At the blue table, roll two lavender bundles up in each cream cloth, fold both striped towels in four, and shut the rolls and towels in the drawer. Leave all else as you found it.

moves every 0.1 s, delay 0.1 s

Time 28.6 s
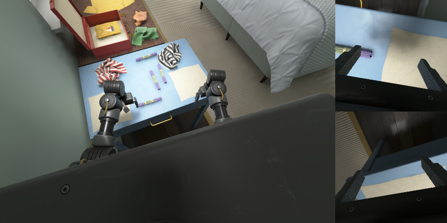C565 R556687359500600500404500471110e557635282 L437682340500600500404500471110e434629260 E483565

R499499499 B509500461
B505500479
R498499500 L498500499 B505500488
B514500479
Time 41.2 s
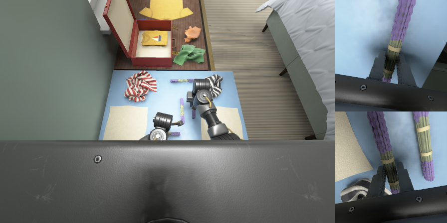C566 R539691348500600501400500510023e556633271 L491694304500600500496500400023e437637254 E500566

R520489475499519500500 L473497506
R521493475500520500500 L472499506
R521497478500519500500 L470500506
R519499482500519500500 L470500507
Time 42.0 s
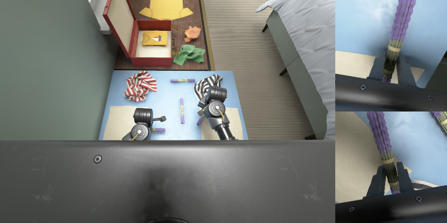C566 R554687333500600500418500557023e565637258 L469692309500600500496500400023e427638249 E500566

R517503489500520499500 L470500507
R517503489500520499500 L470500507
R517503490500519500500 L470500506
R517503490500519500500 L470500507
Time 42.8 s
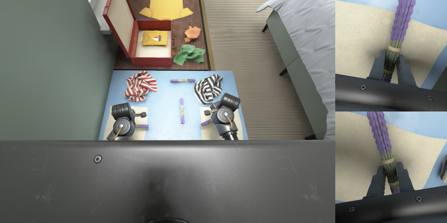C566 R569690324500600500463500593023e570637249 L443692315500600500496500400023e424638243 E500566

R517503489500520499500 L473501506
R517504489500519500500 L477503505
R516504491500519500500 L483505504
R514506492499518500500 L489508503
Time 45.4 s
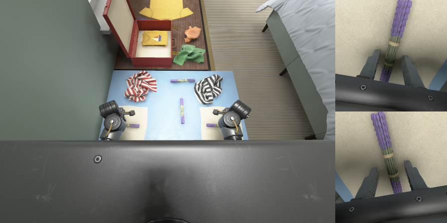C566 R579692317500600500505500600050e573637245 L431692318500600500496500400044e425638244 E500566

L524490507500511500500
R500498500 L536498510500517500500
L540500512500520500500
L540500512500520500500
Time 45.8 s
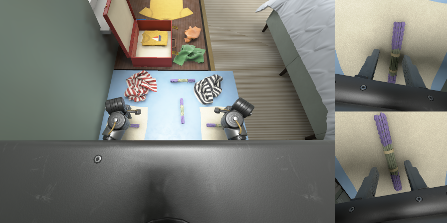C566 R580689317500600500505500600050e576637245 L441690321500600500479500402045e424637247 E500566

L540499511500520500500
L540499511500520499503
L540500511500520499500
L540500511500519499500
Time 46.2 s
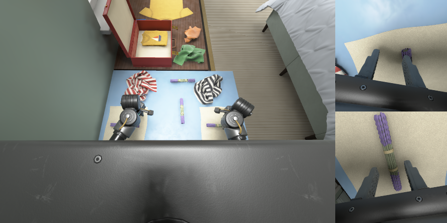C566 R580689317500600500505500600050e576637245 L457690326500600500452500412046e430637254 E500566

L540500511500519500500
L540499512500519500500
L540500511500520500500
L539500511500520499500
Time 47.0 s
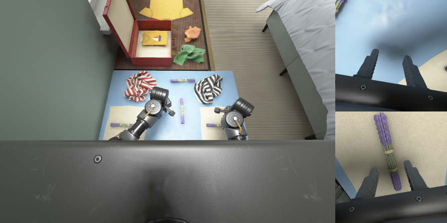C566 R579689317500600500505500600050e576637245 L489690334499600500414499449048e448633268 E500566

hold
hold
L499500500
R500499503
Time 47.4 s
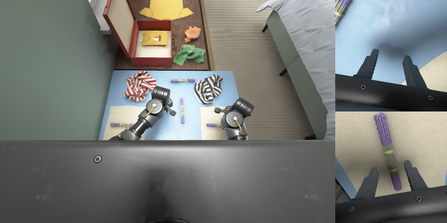C566 R580689317500600500505500600050e576637245 L490690335500600500414500450048e449632269 E500566

R499495518503499500500
R498490534506499500500
R497488543507499500500
R498487544507499500500
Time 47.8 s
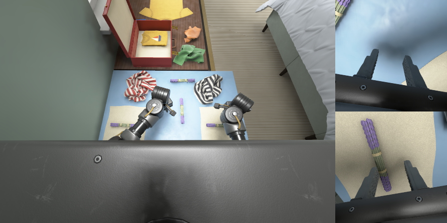C566 R579686328500600506503494600050e573637253 L489690335500600500414500450048e449632269 E500566

R498487544508499500500
R498487544508499500500
R498487544508499499500
R498487543508499499500
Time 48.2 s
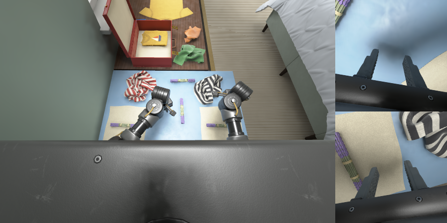C566 R578680347500599517502483599050e567635266 L489690335500600500414500450048e449632269 E500566

R498487543508499500500
R498488540507499500500
R499492526
R499497510
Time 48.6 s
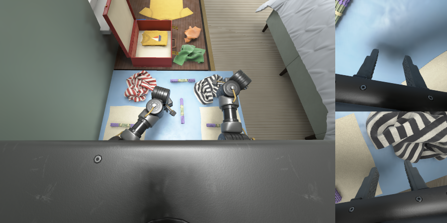C566 R577676361500597525501475597050e561632275 L490690335500600500414500450048e449632269 E500566

hold
R500500499501500500500
hold
hold
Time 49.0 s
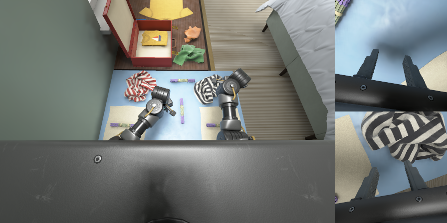C566 R577676362500597526501474597050e560631277 L489690335500600500414500450048e449632269 E500566

hold
R500499500
Re503502502 L500499500e499503500
Re507506502 Le498507500
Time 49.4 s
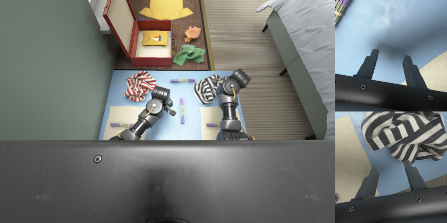C566 R577676362500597526501474597050e560631277 L490690335500600500414500450048e449632269 E500566

R500499500e511510501 Le497511501
Re515513501 L500499500e497513502
Re517515502 Le497516503
Re520517502 L501499500500501500500e496518504
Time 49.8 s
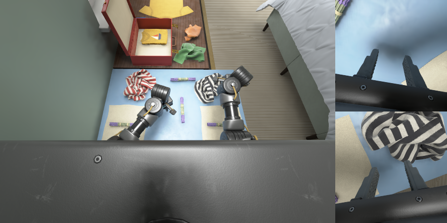C566 R578670362500597526500474597050e565631278 L489684335500600500414500450048e448632270 E500566

Re521518503 Le496520504
Re522518504 Le496521505
Re522518504 Le496521506
Re520517505 Le497520506
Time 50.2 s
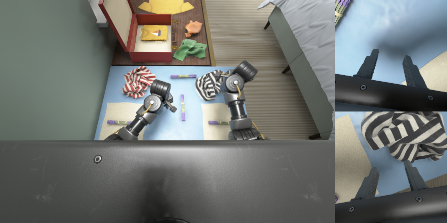C566 R577662362500597526500474597050e572629279 L490676335500600500413500450048e447631271 E500566

Re518516505 L500500500500500500500e498520506
Re516515506 Le498518506
R500500500e514513506 Le498517506
Re512511505 L500500500e499514505
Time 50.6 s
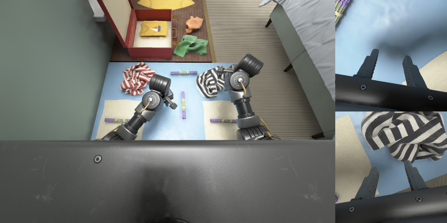C566 R577654362500597526501474597050e579627281 L490668335500600500413500450048e446631274 E500566

Re509510504 Le500512504
R500500500e507507503 Le500509503
Re504505502
hold
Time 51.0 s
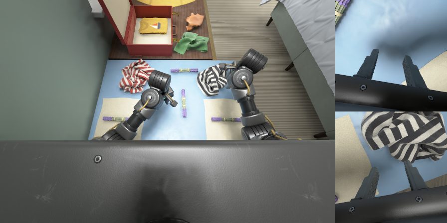C566 R578648362500597526501474597050e584626283 L490663335500600500413500450048e445631276 E500566

hold
hold
hold
L503502503506503502503
L506502506511507505500
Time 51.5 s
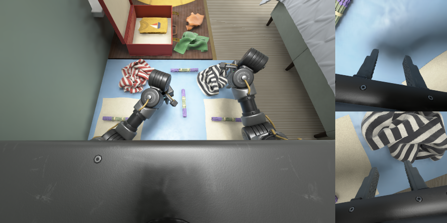C566 R578648362500597526501474597050e584626283 L490662335500600500413500450048e446631276 E500566

L508501508514509506500
L508501508514509506500
L509502508515509505500
L509501508514510505500
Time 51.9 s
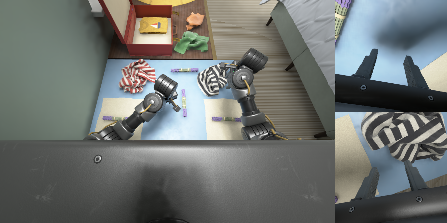C566 R578648362500597526501474597050e584626283 L493663338492598520408501462051e438630281 E500566

L509500508514510505500
L511500507513509505500
L521501505509510503500
L532502503503511501500
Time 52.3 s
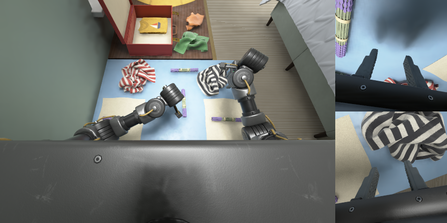C566 R578648362500597526501474597050e584626283 L497663341489591540403500475051e434626289 E500566

L540502501500512500500
L541502501500513500500
L541502501500513500500
L537502501500512500500
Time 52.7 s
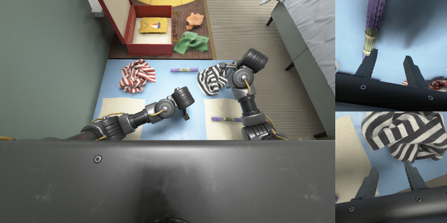C566 R577648362500597526501474597050e584626283 L513664342496590542400499492051e446624289 E500566

L523506502500507499500
L509510503
L500513503
L499512503
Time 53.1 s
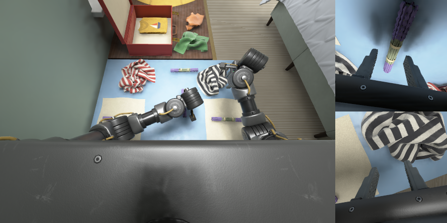C566 R577648362500597526501474597050e584626283 L521667343500591542400500500051e450624288 E500566

L500513503
L500512503
L500508501
hold
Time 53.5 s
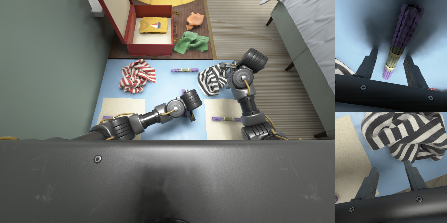C566 R577648362500597526501474597050e584626283 L521672344500591542400500500051e451624288 E500566

L500502500
R500501500
hold
L500502500499500500497
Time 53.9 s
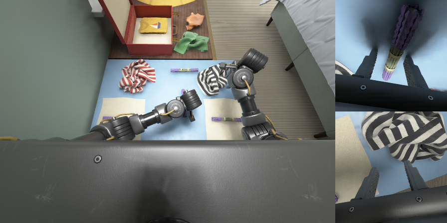C566 R578648362500597526501474597050e584626283 L521672344500590543400500500051e451624288 E500566

hold
L500502500500500500496
hold
hold
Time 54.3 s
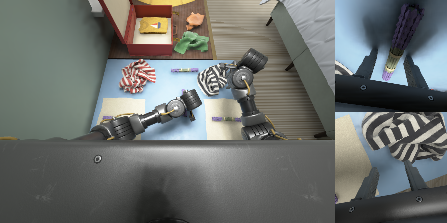C566 R578649362500597526501474597050e584626283 L521672344500591542400500500051e451624288 E500566

hold
hold
L500502500500500500497
hold
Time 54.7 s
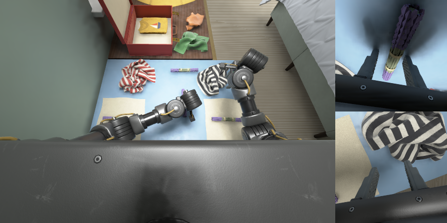C566 R578649362500597526501474597050e584626283 L521672344500591542400500500047e451624288 E500566

L500502500500500500497
hold
L499502500499500500497
hold
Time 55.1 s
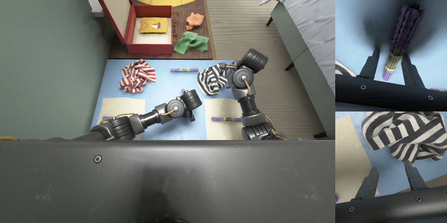C566 R578649362500597526501474597050e584626283 L521672344500590543400500500042e451624288 E500566

L500502500500500500497
hold
L500502500500500500497
hold
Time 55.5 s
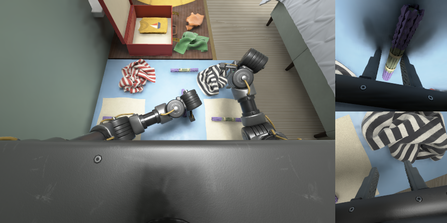C566 R578648362500597526501474597050e584626283 L521672344500590543400500500035e451624288 E500566

L500502500500500500497
hold
L499502500500500500497
hold
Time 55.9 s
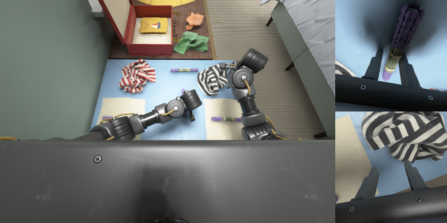C566 R578649362500597526501474597050e584626283 L521672344500590543400500500032e451624288 E500566

L499502501499500500497
hold
L499502500500500500497
hold
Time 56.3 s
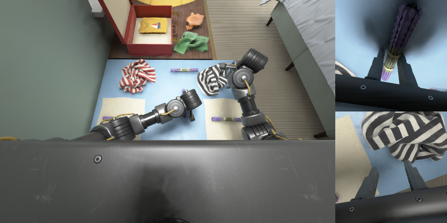C566 R578648362500597526501474597050e584626283 L521672344500591542400500500024e451624288 E500566

L500502500500500500497
hold
hold
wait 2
R498500504 L499492500
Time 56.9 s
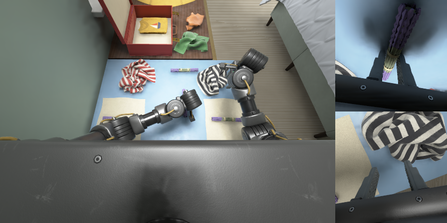C566 R578649362500597526501474597050e584626283 L521672344500591542400500500023e451624288 E500566

R495500507 L497482500
R493500509 L493477499
R493501509 L489480497500499500500
R494500509 L481485495499494500500
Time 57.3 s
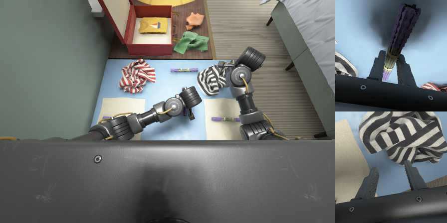C566 R576649365500597526501474597050e582625284 L519666343500591542400500500023e449624288 E500566

R494500509 L474491494499488500500
R491501511 L467496492498485500500
R486501513 L464499491498485500500
R479502517 L462501490498485500500
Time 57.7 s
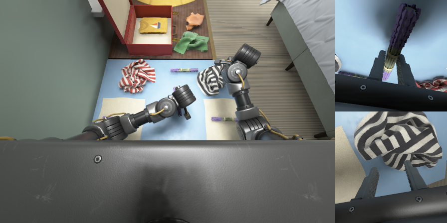C566 R572649370500597526500474597050e578624289 L506662340493592539402500482023e440626288 E500566

R472503520500499499500 L461501490498484500500
R466504524 L461501490498484500500
R463505526499499500500 L462500489498485499500
R461505527 L462501488497484499500
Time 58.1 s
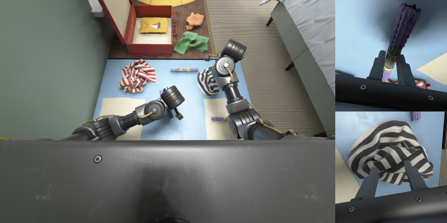C566 R559651379500597525499475597050e567620297 L491662336486593535408500461023e429627286 E500566

R460504526500499500500 L463502487496484498500
R461504526 L463503487496484498500
R462504526500499500500 L463502487496484498500
R463505525 L463502486496484498500
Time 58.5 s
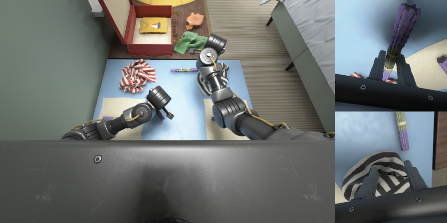C566 R545653389500597524498476597050e555615303 L477663331482595527418500443023e422628283 E500566

R465506522500499499497 L466502487496485498500
R468509518 L478502491498490498500
R473511515500500500496
R476514511 L500500500500499500500
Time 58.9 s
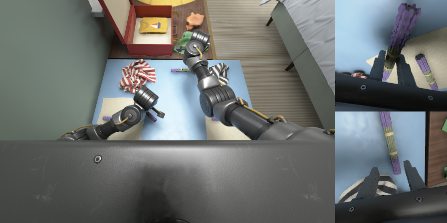C566 R530657398501597523497477597046e539603312 L466664327481596520429501430023e414630277 E500566

R480514508
R487509504 L500500500
R495502502501500500500
R499500500
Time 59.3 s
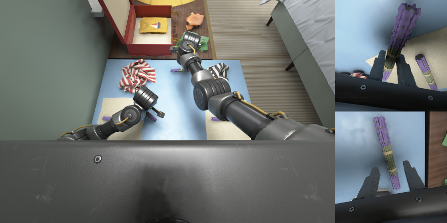C566 R524660400500597524497476597046e535599314 L466664327481596519429500430023e414629277 E500566

hold
hold
R501506501500500500497
R501512502500500500496
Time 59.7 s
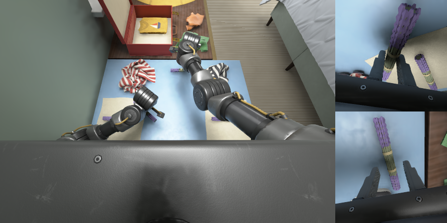C566 R524660400500597524497476597046e534599314 L466664327481596520429500430023e413630277 E500566

R501515502
R501514502500500500497
R501514502
R501514502500499500497
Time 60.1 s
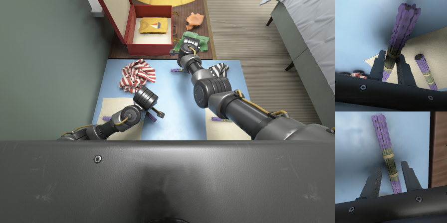C566 R524666401500597524497476597039e535597315 L466664327481596520429500430023e414629277 E500566

R501515502
R501514502
R501508501
hold
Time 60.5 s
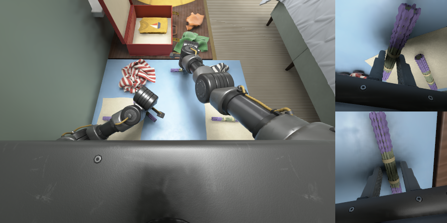C566 R524672402500597524496476597035e536594318 L466664327481596520429500430023e414630277 E500566

hold
hold
R501505500500501500497
hold
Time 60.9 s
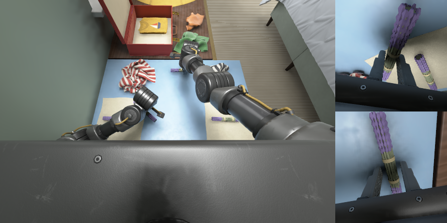C566 R525672402500597524497476597035e536594318 L466664327481596520429500430023e414630277 E500566

hold
R500505501501500500497
hold
R501505502501500499497
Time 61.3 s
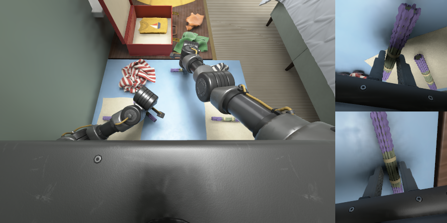C566 R525672402500597523497477597031e536593319 L466664327481596520429500430023e414630277 E500566

hold
R501505502501500500497
hold
R500504502501500500497
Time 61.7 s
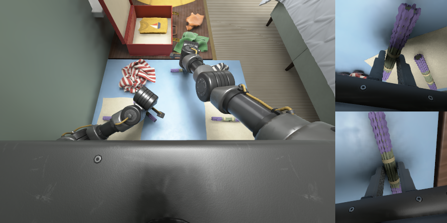C566 R525672402500597523497477597026e536593319 L466664327481596520429500430023e414630277 E500566

hold
R500504502
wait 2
R500502502
R500500502
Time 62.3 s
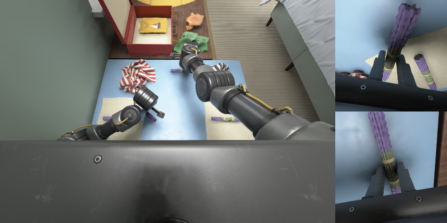C566 R525672402500597523497477597025e536593319 L466664327481596520429500430023e414630277 E500566

hold
hold
R500500500501500500497
R500498499501500500496
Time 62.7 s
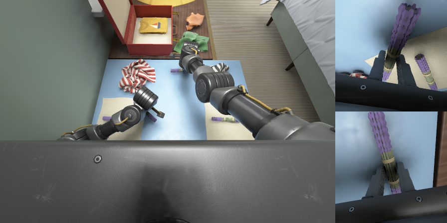C566 R525672402500597523497477597025e536594318 L466664327481596520429500430023e414629277 E500566

R500491496500500500508
R500482491
R499477488
R499478484
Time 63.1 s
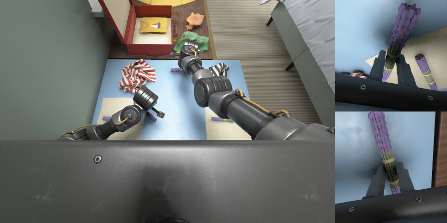C566 R525668400500597524497476597024e535598314 L466664327481596520429500430023e413629276 E500566

R505485474
R511494461499501500500
R514499454
R513499452498501500500
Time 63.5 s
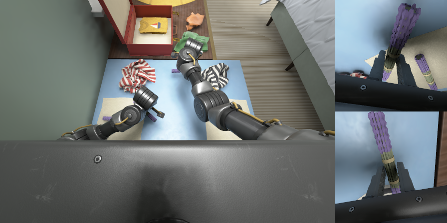C566 R527662390500597524497476597024e538610305 L466664327481596519429500430023e414630277 E500566

R513500452498501500500
R514501453498501500500
R515501452498501500500
R515500452498501500500e556514480
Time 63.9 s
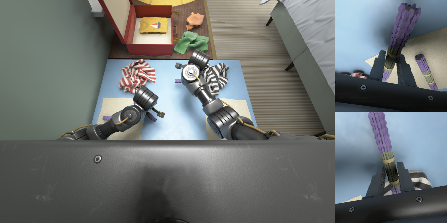C566 R532661369500597523499477597024e560623293 L466664327481596520429500430023e414629277 E500566

R514500452498501500500e552509480
R514500455498501500500e547505482
R510500470
hold
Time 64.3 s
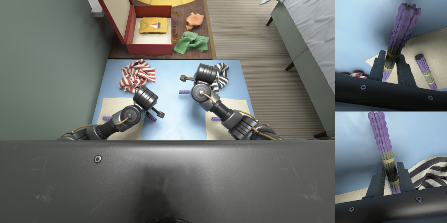C566 R537661351500598522500478598024e578626286 L466664327481596520429500430023e413630277 E500566

hold
hold
hold
hold
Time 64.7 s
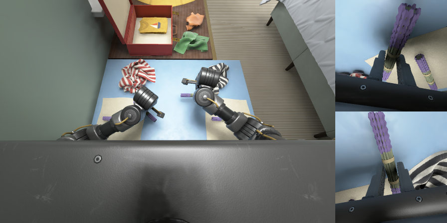C566 R538661349500598521500479598024e578626286 L466664327481596520429500430023e414629277 E500566

hold
R501499500
hold
R501500500
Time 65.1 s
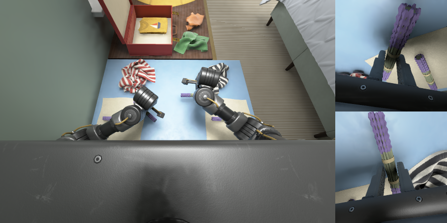C566 R538661349500598521500479598024e578626286 L466664327481596520429500430023e413629277 E500566

hold
R500500500
hold
hold
hold
